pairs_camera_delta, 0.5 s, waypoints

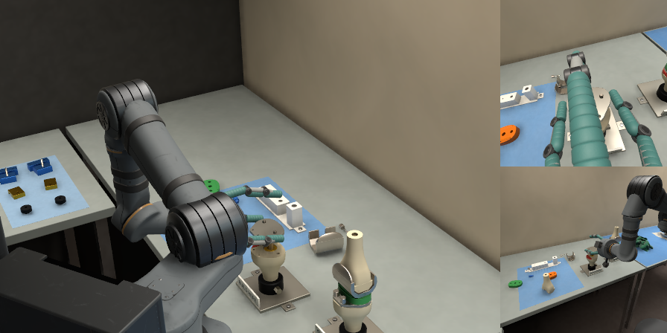R 43 104 1716, 87 3 50, 50 -12 -86, 88. Base. Camera 1081, -5 -88 -47

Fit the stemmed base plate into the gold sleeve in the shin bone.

position x=+2 y=+31 z=+16 rotation rx=-0.1 ry=-0.1 rz=+0.0 grip=-9 | base forward=+0 left=+0 turn_left=+0.0
